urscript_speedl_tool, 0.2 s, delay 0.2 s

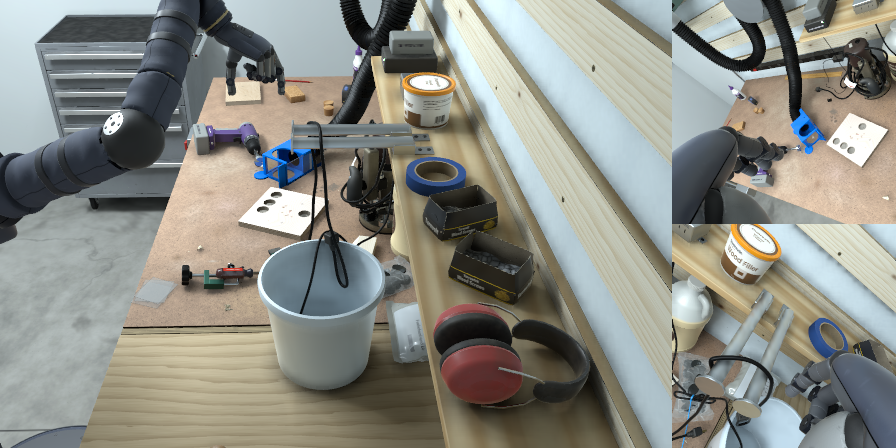R -155 480 1176, 1 100 0, 100 -1 -2, 55, tips 15 -1 124, 15 94 125, 7 44 74, -10 40 66, -22 39 60. L -529 310 1309, 0 100 0, -69 0 -72, 96, tips 15 12 123, 21 -106 124, 4 -106 125, -13 -107 122, -28 -104 102. Camera 1044, 0 56 83, 100 0 0

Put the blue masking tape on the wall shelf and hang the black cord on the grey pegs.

speedl(in_tool([-0.007, -0.056, -0.018, 0.00, 0.00, -0.08]), a=5) # right
rq_move(109) # right
set_thumb([0.000, 0.000, 0.000]) # right
set_index([0.000, 0.000, 0.000]) # right
set_middle([0.000, 0.000, 0.000]) # right
set_ring([0.000, 0.000, 0.000]) # right
set_little([0.000, 0.000, 0.000]) # right
speedl(in_tool([0.000, 0.000, 0.000, 0.00, 0.00, 0.00]), a=5) # left
rq_move(0) # left
set_thumb([0.000, 0.000, 0.000]) # left
set_index([0.000, 0.000, 0.000]) # left
set_middle([0.000, 0.000, 0.000]) # left
set_ring([0.000, 0.000, 0.000]) # left
set_little([0.000, 0.000, 0.000]) # left
